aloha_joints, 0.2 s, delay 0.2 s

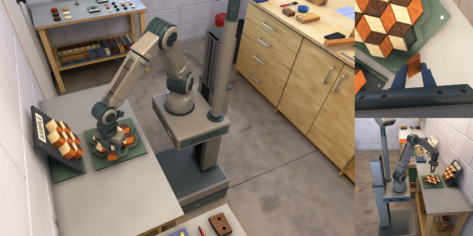R joints -44 22 -18 109 9 50 -26, 468 229 92, 0 0 -100, -73 68 0, 30. Torso joints 481. Base. Camera 532 964 993, -31 -64 -71, -91 42 2
[-0.767, 0.389, -0.316, 1.894, 0.157, 0.878, -0.446, 0.27, 0.481, 0.000, 0.000, 0.000]

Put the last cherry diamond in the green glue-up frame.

[-0.737, 0.288, -0.317, 2.065, 0.124, 0.807, -0.693, 0.20, 0.480, 0.000, 0.000, 0.000]
